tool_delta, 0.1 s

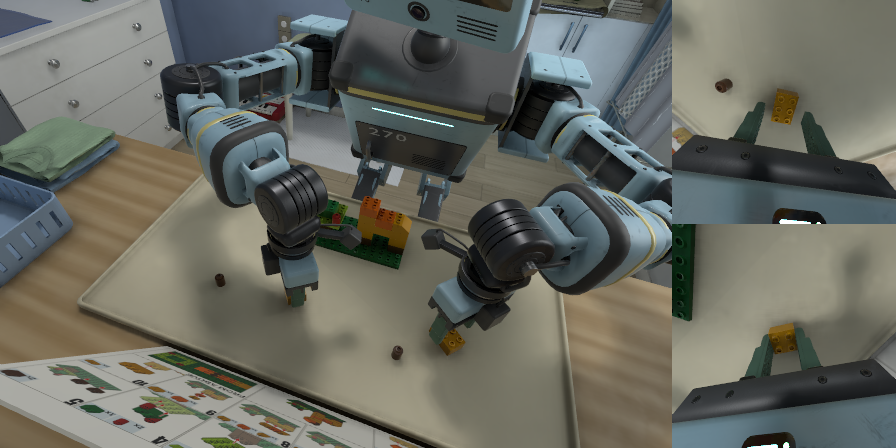R -38 518 339, 0 100 0, 31 0 -95, 31. L 212 503 271, -1 100 1, 88 0 47, 52. Base. Camera 552, 4 72 69, 100 -6 0

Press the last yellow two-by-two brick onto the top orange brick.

R518491471500499509469 L500500500
